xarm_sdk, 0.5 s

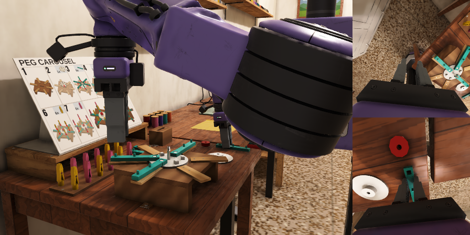R 319 -269 20, -14 1 -99, -8 -100 0, 17. L 353 376 217, 0 0 -100, 41 -91 0, 28. Base. Camera 69 793 346, 38 -90 -21, -92 -39 -1
right.set_servo_cartesian([318.8, -268.6, 20.1, 180.0, 8.2, -4.8])
right.set_gripper_position(151)
left.set_servo_cartesian([353.0, 375.6, 217.3, -179.9, -0.1, 24.3])
left.set_gripper_position(249)
base.move(0.0, 0.0, 0.0)

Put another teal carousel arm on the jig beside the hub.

right.set_servo_cartesian([319.8, -189.7, 74.6, 180.0, 8.1, -11.0])
right.set_gripper_position(0)
left.set_servo_cartesian([352.9, 375.7, 217.5, -180.0, -0.1, 24.3])
